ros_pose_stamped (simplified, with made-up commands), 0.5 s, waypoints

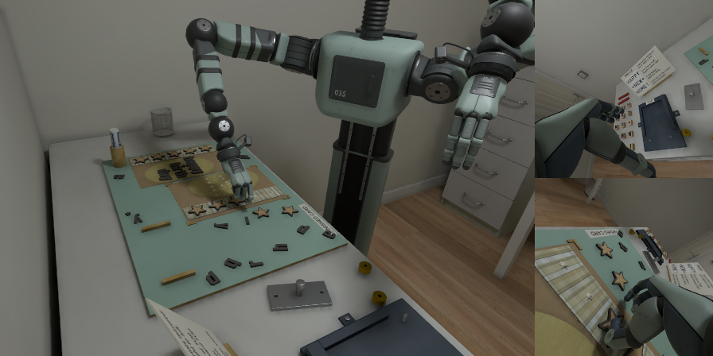R 429 -171 27, 0 0 -100, 44 90 0, 20, tips 13 17 91, 14 62 91, 5 37 55, -8 34 49. L 504 294 347, 0 0 -100, -100 0 0, 81, tips 13 10 103, 18 -89 104, 3 -89 105, -11 -90 102. Base. Camera 1115 298 584, -75 -43 -50, -52 85 5
right_pose: {position: {x: 0.4295, y: -0.1709, z: 0.0271}, orientation: {x: -0.226, y: -0.974, z: 0.001, w: 0.002}}
right_gripper: {position: 0.0200}
right_thumb: {thumb_x: 0.0134, thumb_y: 0.0169, thumb_z: 0.0909}
right_index: {index_x: 0.0136, index_y: 0.0621, index_z: 0.0914}
right_middle: {middle_x: 0.0053, middle_y: 0.0368, middle_z: 0.0554}
right_ring: {ring_x: -0.0081, ring_y: 0.0343, ring_z: 0.0491}
left_pose: {position: {x: 0.5037, y: 0.2942, z: 0.3472}, orientation: {x: 0.707, y: -0.707, z: -0.001, w: 0.001}}
left_gripper: {position: 0.0806}
left_thumb: {thumb_x: 0.0126, thumb_y: 0.0103, thumb_z: 0.1033}
left_index: {index_x: 0.0177, index_y: -0.0890, index_z: 0.1043}
left_middle: {middle_x: 0.0034, middle_y: -0.0895, middle_z: 0.1053}
left_ring: {ring_x: -0.0106, ring_y: -0.0901, ring_z: 0.1021}
base: {forward: 0.0000, left: 0.0000, turn_left: 0.000}

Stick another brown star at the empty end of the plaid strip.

right_pose: {position: {x: 0.4417, y: -0.1111, z: 0.0304}, orientation: {x: -0.210, y: -0.978, z: 0.000, w: -0.001}}
right_gripper: {position: 0.0194}
right_thumb: {thumb_x: 0.0134, thumb_y: 0.0170, thumb_z: 0.0909}
right_index: {index_x: 0.0135, index_y: 0.0617, index_z: 0.0914}
right_middle: {middle_x: 0.0053, middle_y: 0.0365, middle_z: 0.0619}
right_ring: {ring_x: -0.0081, ring_y: 0.0338, ring_z: 0.0551}
left_pose: {position: {x: 0.5047, y: 0.2954, z: 0.3464}, orientation: {x: 0.707, y: -0.707, z: -0.001, w: 0.001}}
base: {forward: -0.0002, left: 0.0000, turn_left: 0.000}
